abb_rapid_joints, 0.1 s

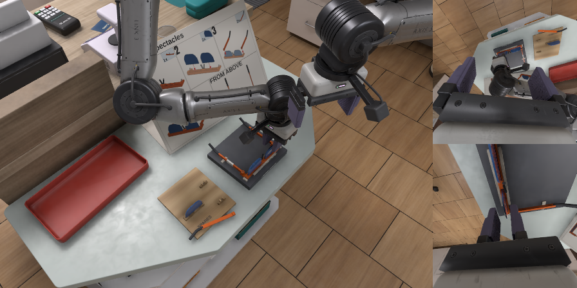R joints 31 21 -76 108 36 -95 -43, 321 -28 85, -1 -1 -100, -87 -50 1, 21. L joints 77 16 -82 104 78 -97 87, 448 -15 340, 0 0 -100, 0 -100 0, 94. Torso joints 505. Base. Camera 801 -312 807, -58 15 -80, 28 96 -2
T_ROB_R: MoveAbsJ [31.1,21.1,-76.1,107.9,35.6,-94.9,-42.6], vmax, fine, tool0;
T_ROB_R: g_MoveTo 21.0;
T_ROB_L: MoveAbsJ [76.6,15.8,-82.5,104.1,78.4,-96.7,86.8], vmax, fine, tool0;
T_ROB_L: g_MoveTo 94.0;
Set_torso [504.6];
Set_base [0.0,0.0,0.0];

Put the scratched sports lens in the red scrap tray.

T_ROB_R: MoveAbsJ [30.5,20.9,-76.8,105.7,34.7,-92.9,-43.4], vmax, fine, tool0;
T_ROB_R: g_MoveTo 15.0;
Set_base [-0.2,-0.1,0.0];
